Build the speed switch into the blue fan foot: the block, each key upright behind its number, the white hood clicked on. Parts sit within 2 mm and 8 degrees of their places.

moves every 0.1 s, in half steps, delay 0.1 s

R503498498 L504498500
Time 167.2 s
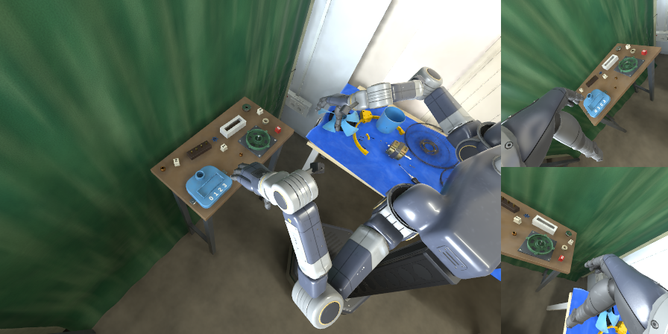C558 R592677420500600500445500584096t515488623i521606624m504606625r487607622l472604602e673641437 L517656330500600500555500416096t515512623i521394624m504394625r487393622l472396602e554661261

B501502500
B504508500
R500500500 B508516500
B511524499
L492504498 B515531499
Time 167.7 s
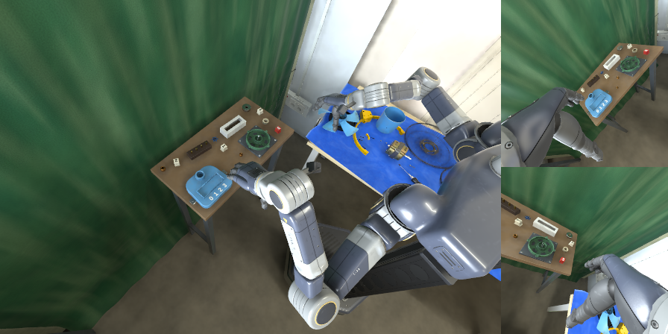C558 R587677419500600500445500584096t515488623i521606624m504606625r487607622l472604602e669641436 L514655329500600500555500416096t515512623i521394624m504394625r487393622l472396602e551661261

B518538499
B521544500
B523549499
B525553499
B527557499
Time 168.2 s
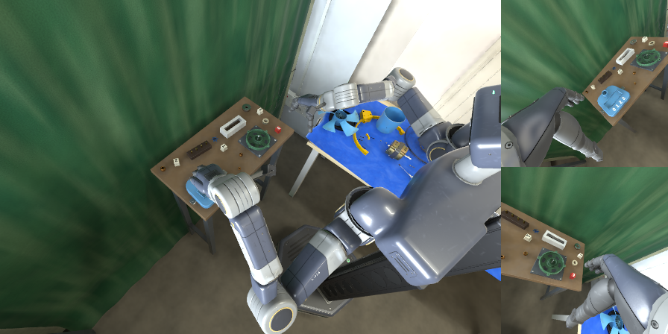C558 R561677416500600500446500584096t515488623i521606624m504606625r487607622l472604602e645642433 L487655326500600500554500416096t515512623i521394624m504394625r487393622l472396602e527661258

B528559499
B529560499
B529561499
B529560499
B528558499
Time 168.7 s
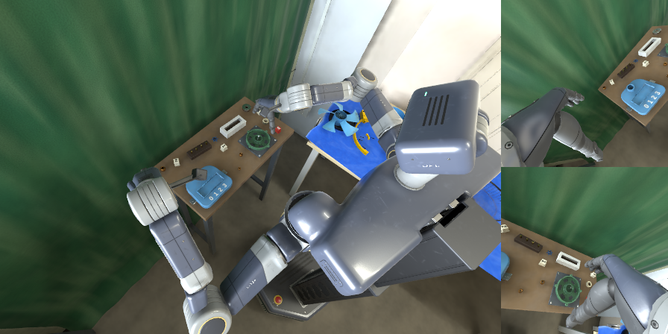C558 R525677411500600500446500584096t515488623i521606624m504606625r487607622l472604602e610641428 L450656322501600500554500416096t515512623i521394624m504394625r487393622l472396602e490661254

B526555499
B524552499
B522547499
R506498499 B520541499
B517535499
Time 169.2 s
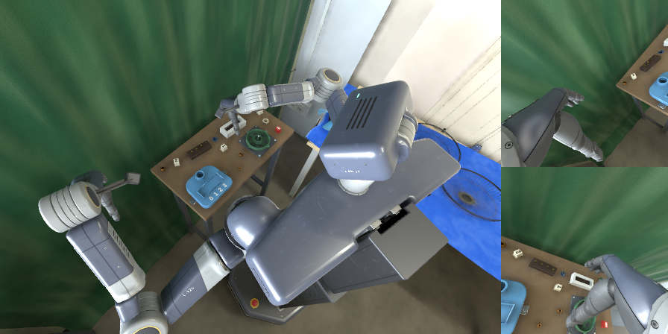C558 R491677407500600500446500584096t515488623i521606624m504606625r487607622l472604602e573641424 L416656318501600500554500416096t515512623i521394624m504394625r487393622l472396602e453661249

L507496500 B514529499
B510521500
B506513500
B503506500
hold
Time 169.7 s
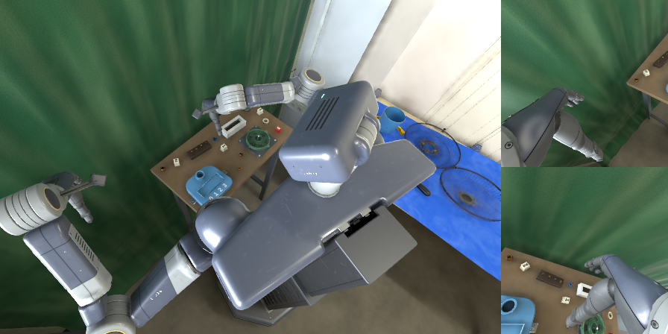C558 R480677406500600500446500584096t515488623i521606624m504606625r487607622l472604602e562642422 L405656317501600500554500416096t515512623i521394624m504394625r487393622l472396602e441661248

hold
hold
hold
hold
hold
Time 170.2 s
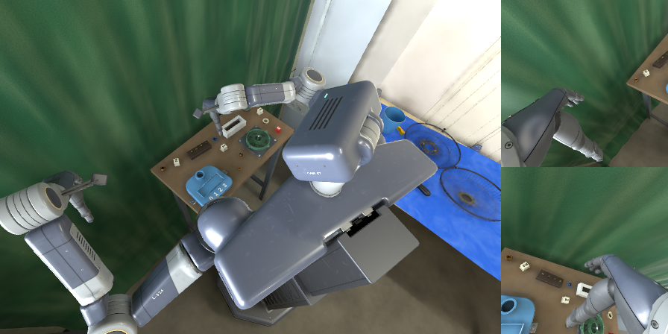C558 R481677406500600500446500584096t515488623i521606624m504606625r487607622l472604602e562642422 L405656317501600500554500416096t515512623i521394624m504394625r487393622l472396602e441661248

hold
hold
hold
Ri501500500r500494501l500499500
Ri502500500m501500500r500467498l502482507
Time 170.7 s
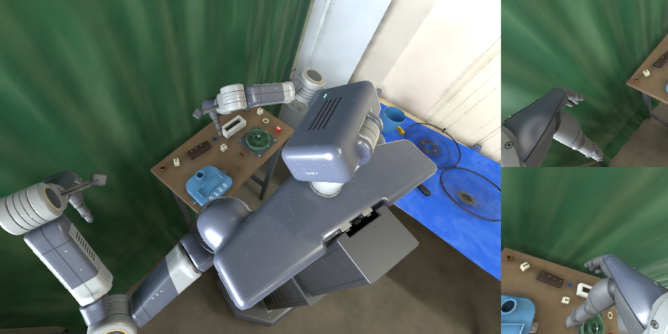C558 R481677406500600500446500584096t515488623i521606624m504606625r487606622l472604602e562641422 L405656317500600500554500416096t515512623i521394624m504394625r487393622l472396602e441661248

Rm502500500r502438474l505451500
Ri502500500m502500500r502443453l507437475
Rr503467451l505454453
Rr502492471l503482460
Rl500499479
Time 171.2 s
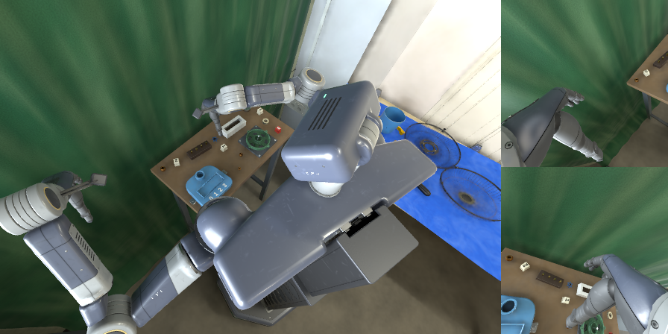C558 R481677406500600500446500584096t515488623i524605624m506606625r490540572l478538567e562641422 L405656317501600500554500416096t515512623i521394624m504394625r487393622l472396602e441661248

Rl501500496
R497510502500498500500t500507501i500490501m500493500r500501495l501501496
R485532506500496500500t500512501i500485501m500488500
R472554512500492500500t500512501i500486500m500488500
R462572515500490500500t500513500i500489500m500488500r500500499
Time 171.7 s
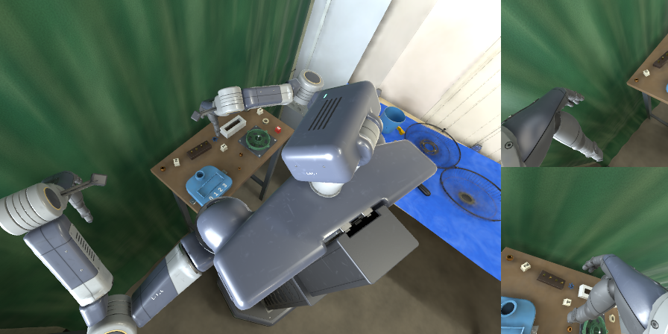C558 R478682407501600500445500583084t515496624i524593626m506598625r490540566l479539560e561643422 L405656317500600500554500416096t515512623i521394624m504394625r487393622l472396602e441661248

R456580516501490502500t500513500i500489500m500488500e487538494
R456584516501490502500t500512500i500494500m500488500e486536492
R462582515501490502500t500506500i500495500m500495500e485536490
R470580513501492502500t500499500i500499500
R479576508501494502500t500507500i500495500m500497500r500500499
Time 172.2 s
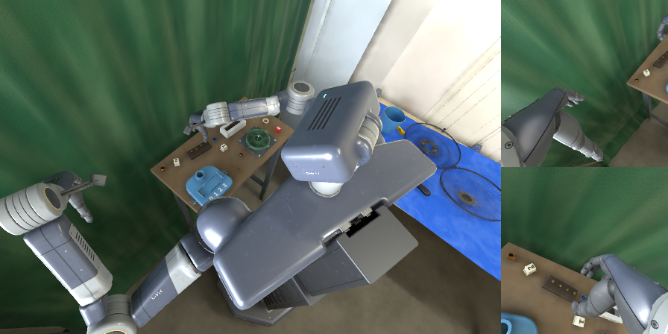C558 R465706412501600500436500577056t515511624i524581625m506583625r490540566l479539559e557656419 L405656317500600500554500416096t515512623i521394624m504394625r487393622l472396602e441661248

R487574505501496502500t500501500i500499500m500497500r499500500
R495566503t500508500i500496500m500496500r500500499e495528491
R498554501t500498500i500502500m500499500r500500501
R502538499
Rt500497500m500501500
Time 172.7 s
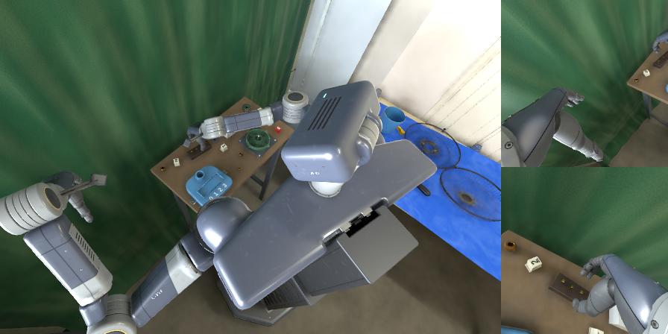C558 R463722413500600500435500576050t515515624i524579625m506580625r490540566l479539559e556663417 L405656317500600500554500416096t515512623i521394624m504394625r487393622l472396602e441661248

hold
R503498501
R503498501
hold
hold
R504496500
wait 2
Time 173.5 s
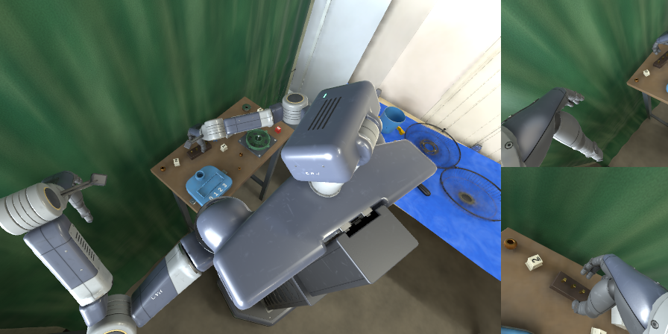C558 R463723413500600501435500576053t515513624i524581625m506581625r490540566l479539559e556664417 L405656317501600500554500416096t515512623i521394624m504394625r487393622l472396602e441661248

hold
R503514498498498501500t500503500i500499500m500499500r500500499
R503528498t500508499i500496500m500496499r500500498l500500499
R504534500t500503500i500498500m500498500r500500499l500499500
R502530499t500499500
R502516499i500501500m500501500r500500501l500500501
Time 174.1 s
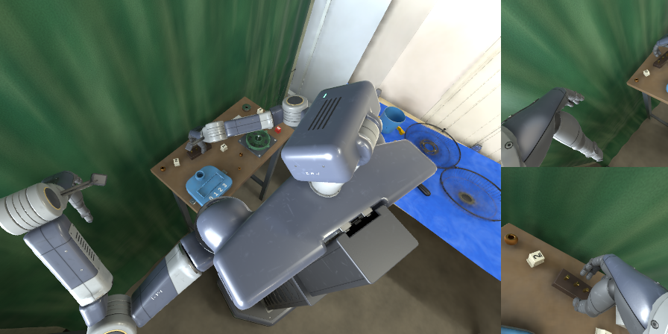C558 R463728413500600500434500575045t515518624i524578625m506578625r490540565l479539559e557667416 L405656317501600500554500416096t515512623i521394624m504394625r487393622l472396602e441661248

Rt500497500
hold
hold
R503502501t500505500i500496500m500496500
R503504501502502499500t500512500i500488500m500489500
Rt500512500i500488500m500489500
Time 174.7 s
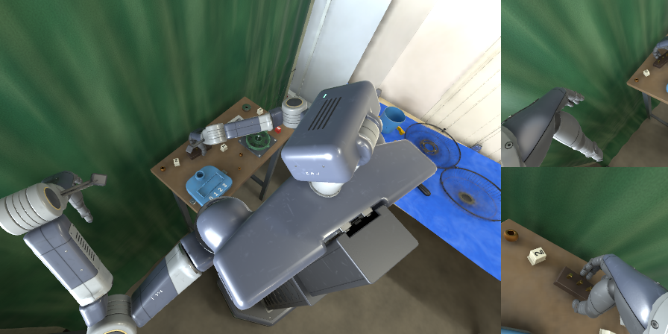C558 R463731413500600500434500575046t515516624i524577625m506577625r490540566l479539560e556669416 L405656317500600500554500416096t515512623i521394624m504394625r487393622l472396602e441661248

Rt500501500i500498500m500499500
Rt501508498i499498499m500499499r500500499l500500499
R503494498t502520494i499493497m500494497r500500497l500500497
R503470498t503530490i498486496m500487495l501500497e499482505
R503444494t503527491r500500497e499468510
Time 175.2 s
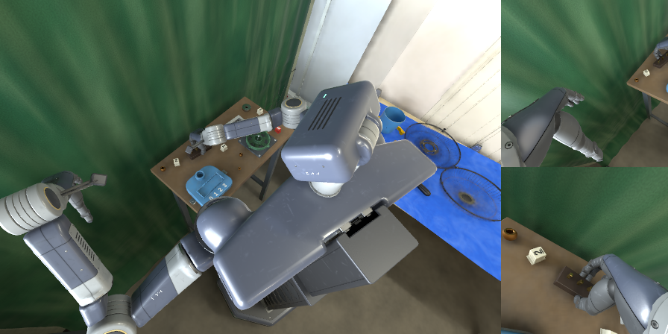C558 R463731413500600500435500576034t515523624i524572625m506572625r490540565l478539559e556669416 L405656317501600500554500416096t515512623i521394624m504394625r487393622l472396602e441661248

R511428475500498500500t502528491i498483496m500485495r500500497l501501497e502466511
R519426452500494500500e503470510
R526448429500492500500r500500497e500484504
R533476414500492500500r500500497l500500498e495496499
R535492406500490500500e490504494
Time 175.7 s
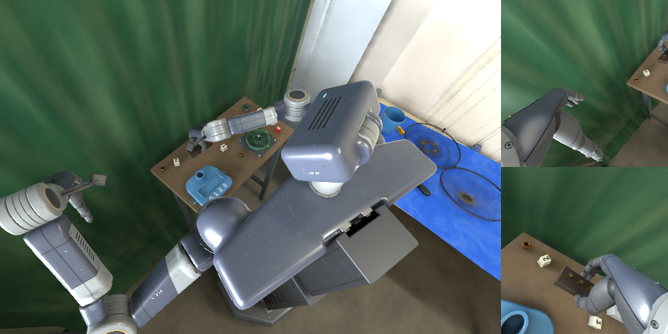C558 R467715403500600501432499573032t515524624i524571625m507571624r490540561l479540555e557661418 L405656317501600500554500416096t515512623i521394624m504394625r487393622l472396602e441661248

R535498406499490498500i498485496r500501497l500500498e483506491
R535500406499490498500e477504488
R535502408500490500500e475508485
R531510417498492501500r499501499l500501499e476516482
R527520431497494499500e477520481
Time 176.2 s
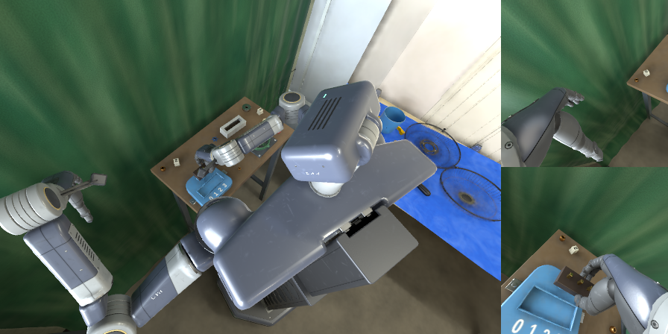C558 R476714377500600501426499567032t515524624i523571625m507571624r491541557l479540552e552663415 L405655317501600500554500416096t515512623i521394624m504394625r487393622l472396602e441661248

R519530457499496498500e485518486
R508532482i499485496r500502499l500501499e493512492
R504522495e500512496
Re502506499
hold
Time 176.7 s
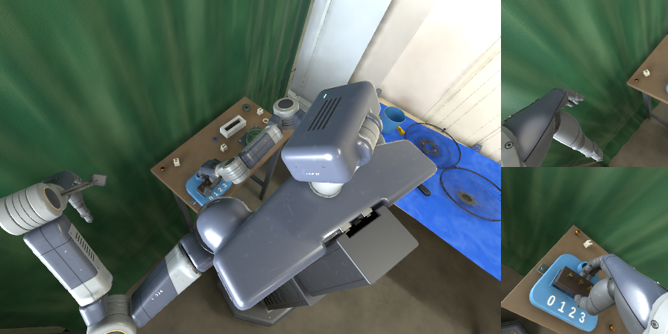C558 R480721367500600500424500565032t515524624i524571625m507571624r490543556l478542551e549667412 L405656317501600500554500416096t515512623i521394624m504394625r487393622l472396602e441661248

hold
R504502500501502502500
R504504500503504501500
R503506498
R503510498
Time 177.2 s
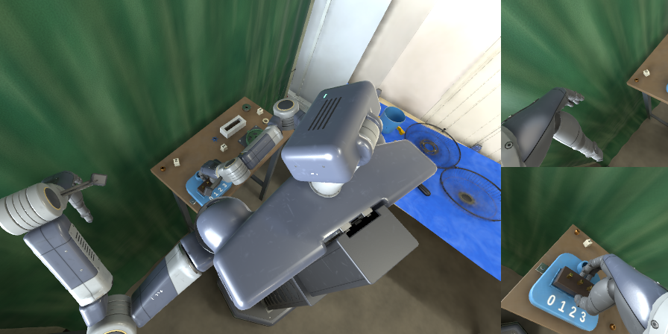C558 R480722367500600501425499566032t515524624i524571625m507571624r490543556l478542551e548668412 L405656317500600500554500416096t515512623i521394624m504394625r487393622l472396602e441661248

R503514501501500502500
R503514501
Rt504528490m499485495
hold
hold
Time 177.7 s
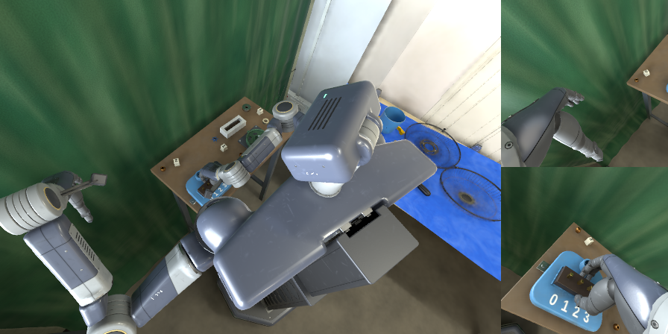C558 R480725367499600501425499566032t515524624i524571625m507571624r490543556l478542551e549669411 L405656317501600500554500416096t515512623i521394624m504394625r487393622l472396602e441661248

hold
hold
R502502499
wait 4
Rt501515496i499493498m499493498
R504500500t500501500i500500501m500499500
Rt500499500i500502500m500501500
Rt500498500i500503500m500503500
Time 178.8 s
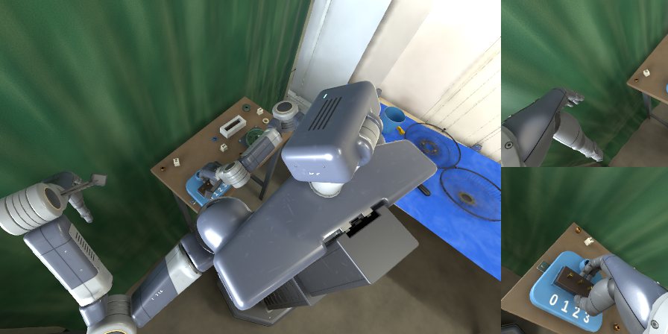C558 R480725367499600502425498566035t515522624i524572626m507572624r490543556l478542551e549669411 L405656317501600500554500416096t515512623i521394624m504394625r487393622l472396602e441661248

Rt500497500i500504500m500504500
Rt500494500i500505500m500506500r500499502l500499501
Ri500503500m500507501r500497503l501497503
Rt500497500m500507501r500499505l500499504
Rm500507501r500499503l500499503
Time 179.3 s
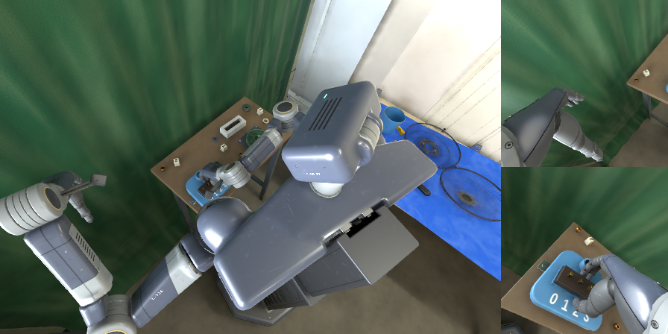C558 R480725367499600502425499566045t515516624i524577625m506576624r490541558l478540553e549669411 L406655317500600500554500416096t515512623i521394624m504394625r487393622l472396602e441661248

Rm500507501r500501505l500501504
Rm500507501r500499505l501499505
Rr500499505l501499504
R500500500m500505501
hold
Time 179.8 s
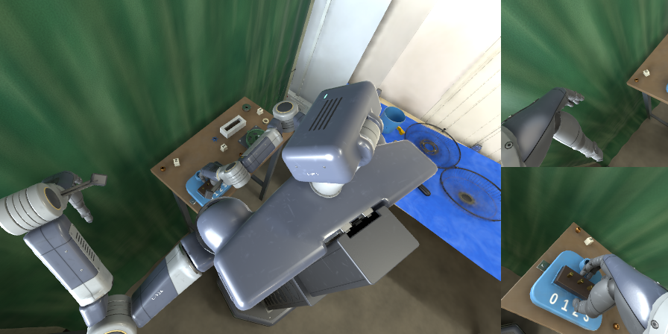C558 R480725367499600502425498566047t515516624i524577625m506579625r490540565l479539559e549669411 L405656317500600500554500416096t515512623i521394624m504394625r487393622l472396602e441661248

R500482500
R501452502497500499500m500505501e494474506
R509430508m500499500e502460515
R524422521m500495499
R542438540497502499500m500494499
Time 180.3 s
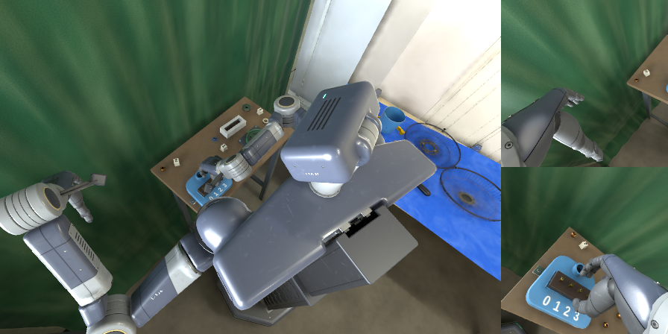C558 R481714369500600501425499566049t515516624i524577625m506583626r490540566l479539559e549664413 L405656317501600500554500416096t515512623i521394624m504394625r487393622l472396602e441661248

R561468562
R571490575500502500500m500498500e599490540
R573500578e612490534
R575500577500502500500e621490525
R574500575500504500500e624492514
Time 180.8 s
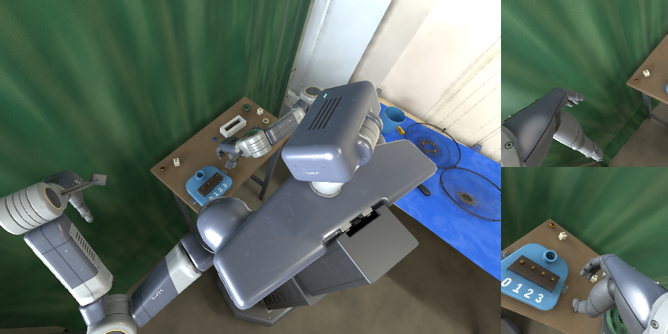C558 R500708389500600500426500568046t515516624i524577625m506577625r490540566l479539559e579660424 L405656317501600500554500416096t515512623i521394624m504394625r487393622l472396602e441661248

R574500575e626492501
R575498577502502499500e626490490
R575498577e624484479
R575500577500504500500e620484468
R573500578e612486458
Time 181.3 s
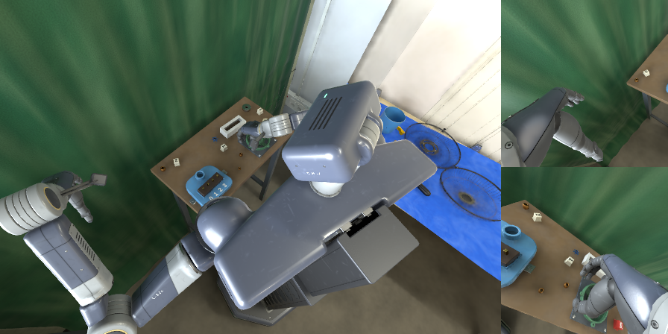C558 R520708410500600500428500569046t515516624i524577625m506577625r490540566l479539559e613657421 L405655317501600500554500416096t515512623i521394624m504394625r487393622l472396602e441661248

R573498578500504500500e602486453
R575500577e588482449
R575500577500502500500e580480447
R575498577500502500500e565482449
R572498576500504500500e555482455
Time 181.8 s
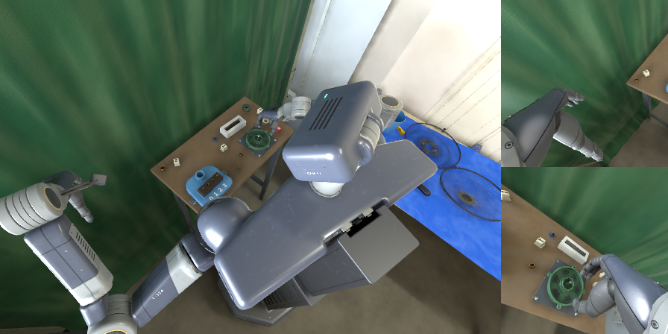C558 R538708430500600500429500571046t515516624i524577625m506577625r490540566l479539559e634653409 L406655317501600500554500416096t515512623i521394624m504394625r487393622l472396602e441661248

R570508573e540490461
R564520567e528504468
R552538553502502499500e518512478
R532558532
R516564516
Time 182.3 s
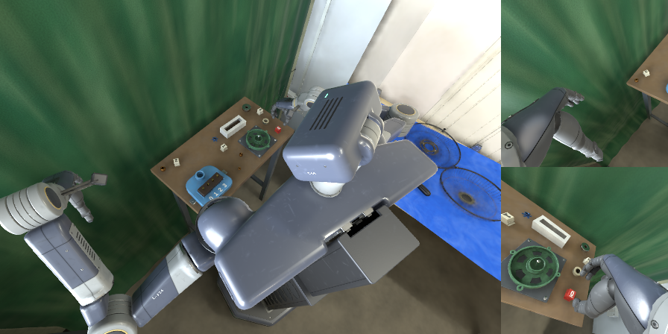C558 R554716448500600500431500573046t515516624i524577625m506577625r490540566l479539559e644654399 L406655317500600500554500416096t515512623i521394624m504394625r487393622l472396602e441661248

R506558503
R502540499
R501516497
hold
hold
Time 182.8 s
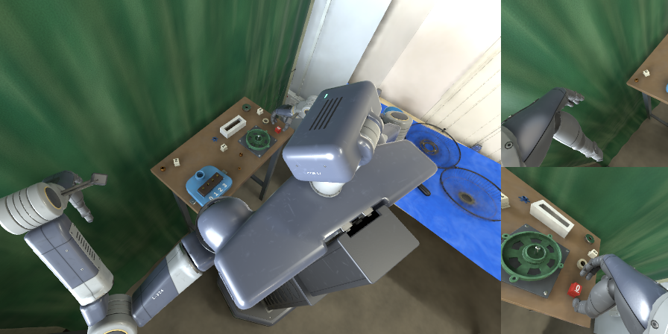C558 R555725449500600500431500573046t515516624i524577625m506577625r490540566l479539559e644660398 L406655317500600500554500416096t515512623i521394624m504394625r487393622l472396602e441661248

hold
hold
R500498500
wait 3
R501512497t500504500i500495500m500496500
R501526497499500503500
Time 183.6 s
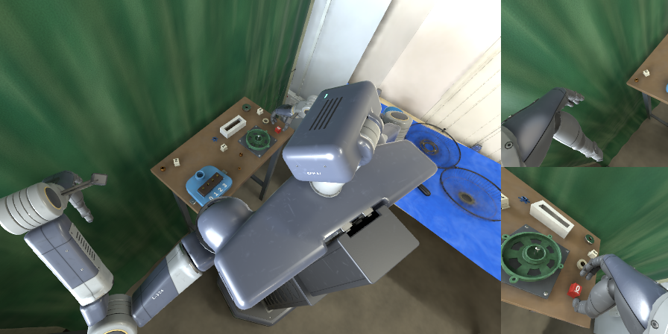C558 R555725449500600500431500573046t515516624i524577625m506577625r490540566l479539559e643660398 L406655317500600500554500416096t515512623i521394624m504394625r487393622l472396602e441661248

R502530499t500504500i500495500m500496500
R503528498500500500500t500504500m500496500
Re497504502
R502504499t500506499i499497499m500497499r500500499
Rt500501500i500499500m500499500r500500501
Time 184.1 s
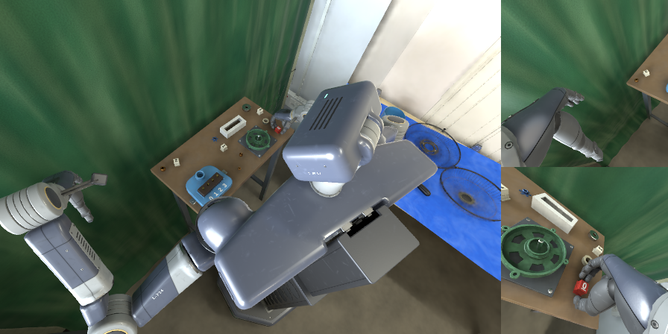C558 R555732449500600500431500573034t515522624i524571625m506571625r490540566l479539559e643663398 L406655317500600500554500416096t515512623i521394624m504394625r487393622l472396602e441661248

Rt500507499i499496499m500496499r500500499
Rt500501501i500498501m500497501r500500501
Rt500509501i500490501m500490501
R502502499t500499500i500501500m500500501
Rt500509498i500496499m500496499r500500498l500500499
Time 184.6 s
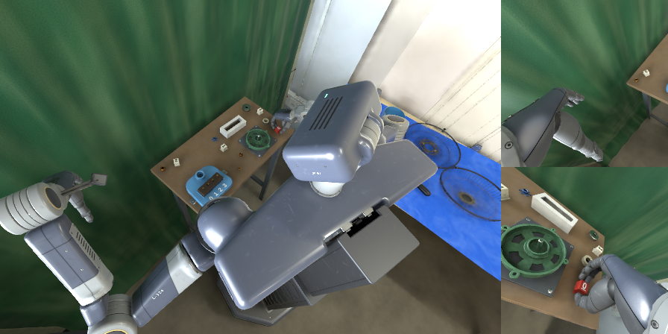C558 R555732449500600500431500573021t515529625i524565626m506564626r490540566l479539559e643664398 L406655317500600500554500416096t515512623i521394624m504394625r487393622l472396602e441661248

Rt499500500i500497500m500498500r499500500l500500501
Rt500508498i500492499m500494498r500500499l500500499
R501494497t501514496i499490498m500491497r500500497l501501498
R501466497t502522493i498490497m500490496
R501434497l501501497
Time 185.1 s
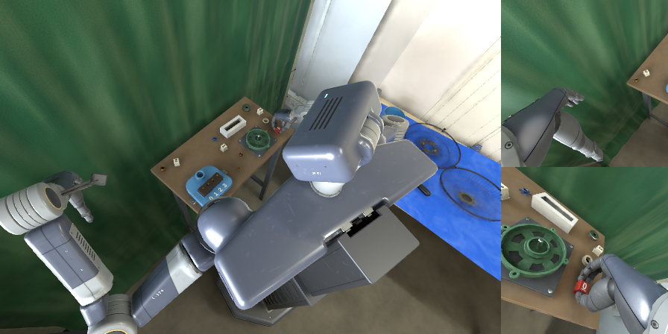C558 R555732449500600500431500573017t515530624i524562625m506562625r490540565l479539558e643664397 L406655317500600500554500416096t515512623i521394624m504394625r487393622l472396602e441661248

R496412493t503521493i498490496r500500497e505448509
R485404481m499490496l500500498e501440513
R462422458500498500500r500500497l500500498
R442450436500496500500
R431476424t502520493i499489497r500501497l500501498
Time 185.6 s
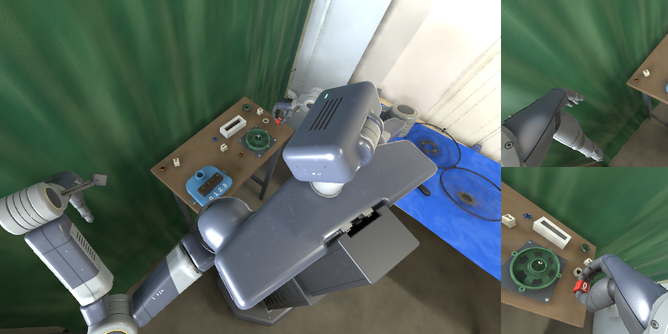C558 R551711444500600500431500572016t515532624i523562625m506562625r490540560l479540555e643652400 L406655317500600500554500416096t515512623i521394624m504394625r487393622l472396602e441661248

R428492419500498500500e449508548
R427500418500496500500e436510553
R427500418r500501498l500501498e422514557
R427500418500498500500e410520557
R427500418500496500500e397518553
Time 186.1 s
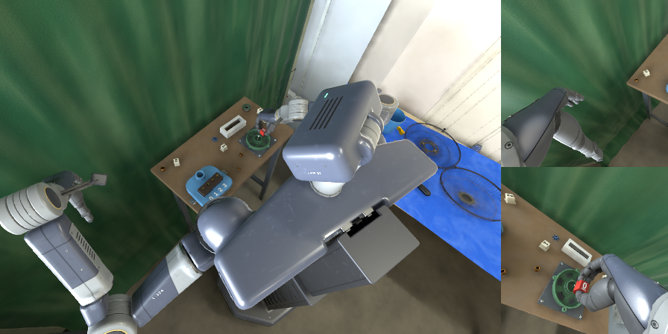C558 R531708422500600500429500570016t515531624i524562626m506562625r490541557l478541552e628654413 L406656317500600500554500416096t515512623i521394624m504394625r487393622l472396602e441661248

R427500418r499502499e386518547
R428498419498498501500e378518536
R428498419498496501500e371514524
R429500417500496500500e365512514
R429500417e365512502
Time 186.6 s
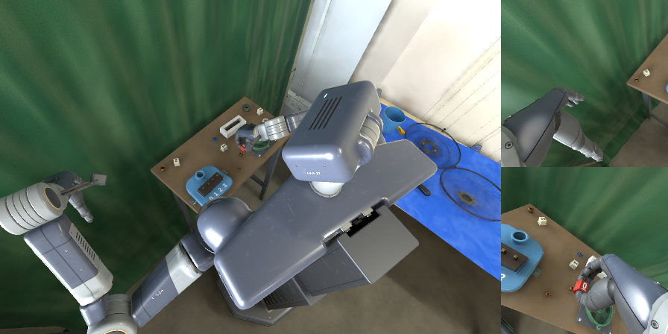C558 R510708400500600500427500568016t515531624i524562626m506562625r490543556l478542551e597658424 L405656317500600500554500416096t515512623i521394624m504394625r487393622l472396602e441661248

R427500418500496500500e367510487
R427498418e373506476
R430498418501496502500e380504465
R430498418e389506456
R430500418498496501500e398504448
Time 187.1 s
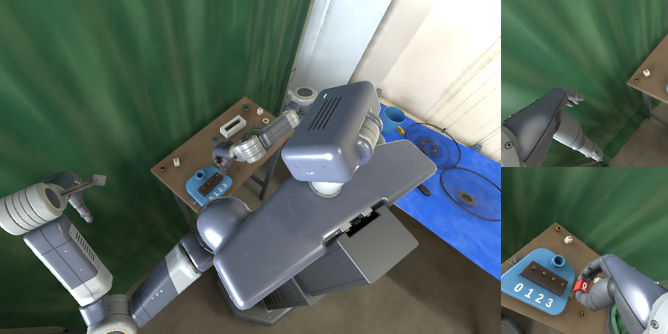C558 R487708375500600500425500566016t515531624i524562626m506562625r490543556l478542551e554661417 L405656317500600500554500416096t515512623i521394624m504394625r487393622l472396602e441661248

R436510426e413504446
R448522438e433506451
R472532463501498502500
R492534486
R501522497
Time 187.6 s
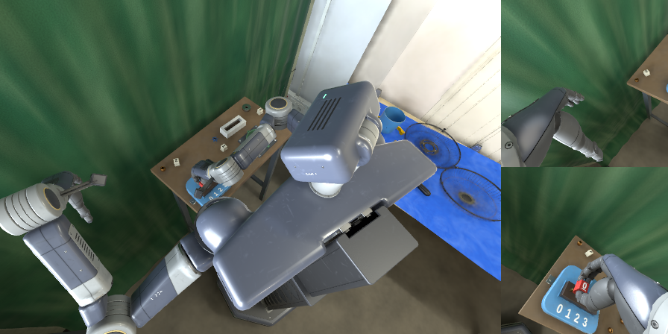C558 R474713360500600500423500564016t515531624i524562626m506562625r490543556l478542551e540663407 L405656317501600500554500416096t515512623i521394624m504394625r487393622l472396602e441661248

R503508501t503520493i498489496m499491496
hold
hold
hold
R504500500499498503500
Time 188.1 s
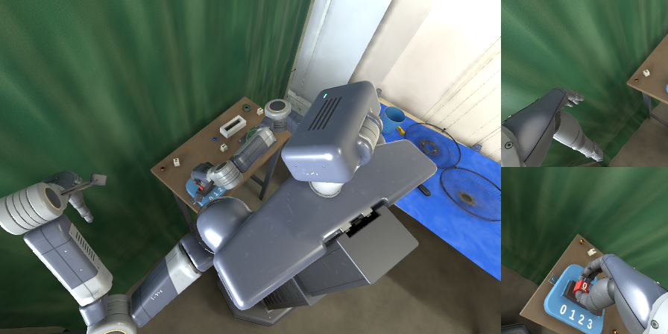C558 R473715360500600500423500564016t516531624i524562625m506562625r490543556l478542551e540664407 L405656317500600500554500416096t515512623i521394624m504394625r487393622l472396602e441661248

R505504501
R503508501
R502512499
R503516498
R504520500
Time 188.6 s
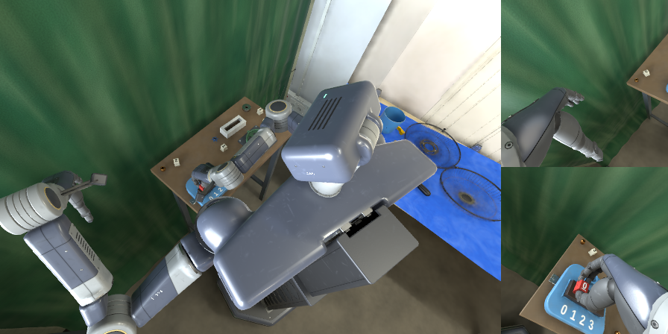C558 R473717360499600500423499564016t515531624i524562625m506562625r490543556l478542551e541665407 L405656317500600500554500416096t515512623i521394624m504394625r487393622l472396602e441661248

R504526500500500500500
R504522500
R504514500t502519494m500491497
R504508500
R504502500
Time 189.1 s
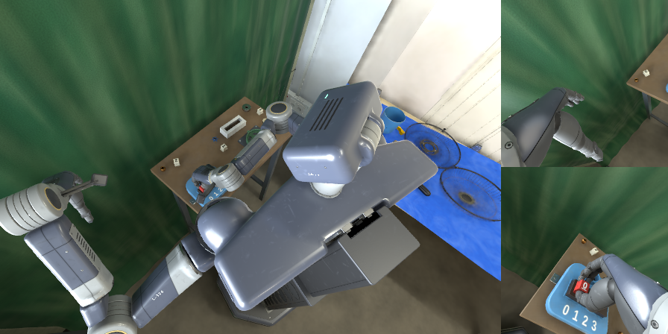C558 R473719360498600500423498563016t515531624i524562625m506562624r490543556l478542551e541667407 L406655317500600500554500416096t515512623i521394624m504394625r487393622l472396602e441661248

R504502500
R504502500
hold
hold
R503500498t501515495i499492498m500493497
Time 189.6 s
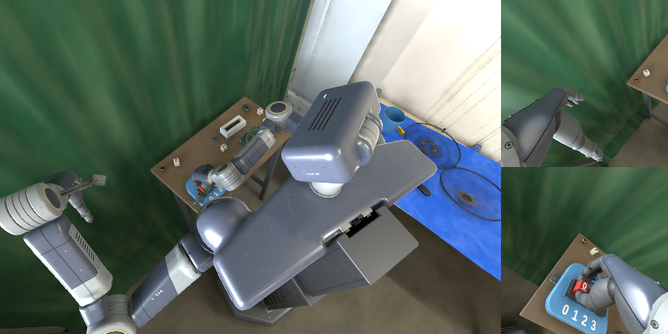C558 R473719360498600500423499563016t515531624i524562625m506562625r490543556l478542551e541667407 L405656317501600500554500416096t515512623i521394624m504394625r487393622l472396602e441661248

Rt500505499i500497499m500497499
Rt500499500i500501500m500501500
Rt500498500i500502500m500502500
R504498500t500497500i500503500m500503500e498492501
R504492500t500496500i500504500m500504500
R504464502500498500500t500492500i500509500m500509500r500498504l501498502
R504440511501492497500i500507500r500499504l500499503
